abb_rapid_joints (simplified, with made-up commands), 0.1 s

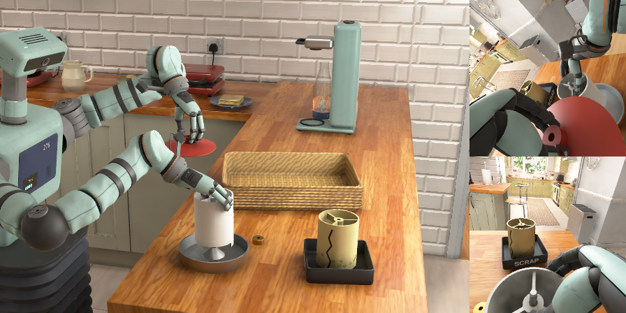R joints 80 48 -47 103 73 -95 137, 614 -72 156, 30 55 -78, 88 -48 0, 50, tips 13 8 105, 18 71 105, 3 70 105. L joints 108 55 -57 101 117 -102 79, 503 54 260, 0 0 -100, -90 44 0, 20, tips 12 -20 104, 20 -52 106, 5 -54 105. Torso joints 224. Base. Camera 997 -1397 743, -24 91 -33, 97 25 1
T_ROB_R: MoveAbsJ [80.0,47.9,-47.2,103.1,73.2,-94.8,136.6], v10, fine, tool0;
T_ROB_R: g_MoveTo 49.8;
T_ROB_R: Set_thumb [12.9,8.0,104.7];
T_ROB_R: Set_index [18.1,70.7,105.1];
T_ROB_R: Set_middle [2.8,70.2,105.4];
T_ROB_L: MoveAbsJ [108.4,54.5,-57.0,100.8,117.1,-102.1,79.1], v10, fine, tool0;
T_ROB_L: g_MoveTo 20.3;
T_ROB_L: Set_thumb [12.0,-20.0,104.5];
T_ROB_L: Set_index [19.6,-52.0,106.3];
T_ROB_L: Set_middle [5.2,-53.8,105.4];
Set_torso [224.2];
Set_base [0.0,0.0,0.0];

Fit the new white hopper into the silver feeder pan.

T_ROB_R: MoveAbsJ [77.3,47.5,-48.0,104.1,69.8,-93.0,136.8], v150, fine, tool0;
T_ROB_R: g_MoveTo 35.0;
T_ROB_R: Set_thumb [14.3,30.0,101.7];
T_ROB_R: Set_index [17.6,56.9,103.5];
T_ROB_R: Set_middle [3.0,63.1,104.3];
T_ROB_L: MoveAbsJ [108.5,54.6,-57.0,100.9,117.1,-102.2,79.2], v10, fine, tool0;
T_ROB_L: g_MoveTo 5.7;
T_ROB_L: Set_thumb [14.4,-36.0,100.4];
T_ROB_L: Set_index [18.0,-42.0,103.2];
T_ROB_L: Set_middle [5.0,-47.6,103.2];
